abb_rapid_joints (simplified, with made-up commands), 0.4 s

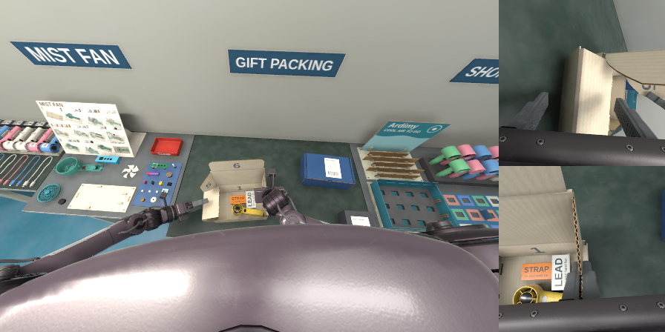R joints 0 37 -63 116 36 -65 34, 379 -102 964, 54 0 -84, 0 -100 0, 2. L joints 7 57 -62 81 -10 31 101, 367 191 880, 36 -80 -49, -1 -52 85, 92. Torso joints 945. Base. Head -6 60. Camera 120 -5 1639, 49 -5 -87, -10 -99 0
T_ROB_R: MoveAbsJ [-0.4,37.2,-62.5,115.7,36.4,-64.7,34.3], v10, fine, tool0;
T_ROB_R: g_MoveTo 1.7;
T_ROB_L: MoveAbsJ [7.3,56.7,-62.4,80.8,-10.0,31.1,101.3], v10, fine, tool0;
T_ROB_L: g_MoveTo 92.1;
Set_torso [945.2];
Set_base [0.0,0.0,0.0];
Set_head [-5.7,60.2];

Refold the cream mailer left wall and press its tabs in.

T_ROB_R: MoveAbsJ [-0.7,37.2,-62.2,115.8,36.1,-64.4,34.6], v10, fine, tool0;
T_ROB_R: g_MoveTo 0.0;
T_ROB_L: MoveAbsJ [8.0,56.4,-63.2,90.5,-10.8,14.4,99.4], v150, fine, tool0;
T_ROB_L: g_MoveTo 49.7;
Set_base [-0.2,0.0,0.0];
